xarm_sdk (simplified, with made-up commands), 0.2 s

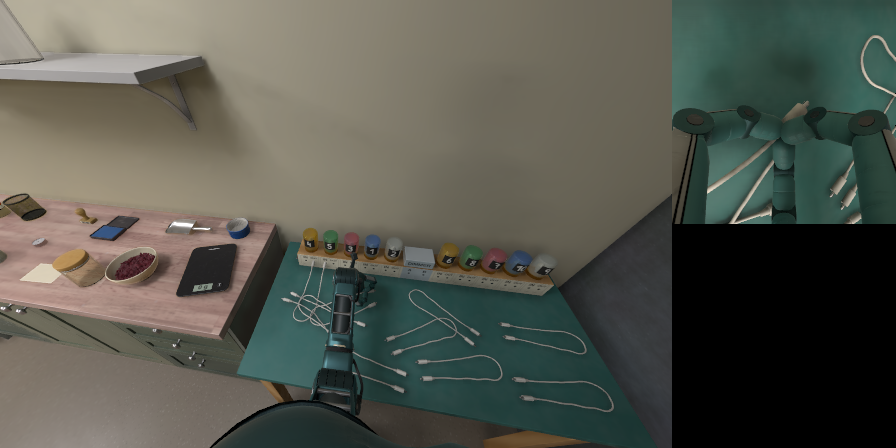R 478 -314 40, -9 -58 -81, -92 -27 29, 2, tips 0 -10 136, 5 3 133, -10 6 136. Base. Head -23 43. Camera 106 -32 801, 68 -28 -68, -39 -92 0
arm.set_servo_cartesian([478.0, -314.4, 39.5, 160.1, -30.7, -63.2])
arm.set_gripper_position(11)
arm.move_thumb(0.0, -9.9, 136.3)
arm.move_index(5.4, 3.1, 133.5)
arm.move_middle(-10.0, 5.8, 136.0)
base.move(0.0, 0.0, 0.0)
head.move(-22.8, 42.9)

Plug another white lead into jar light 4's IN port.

arm.set_servo_cartesian([478.1, -314.5, 50.4, 160.0, -30.7, -63.2])
arm.set_gripper_position(0)
arm.move_thumb(0.0, -2.4, 130.6)
arm.move_index(-1.0, -0.3, 128.8)
arm.move_middle(0.3, -0.1, 128.3)
base.move(-0.1, 0.0, 0.0)
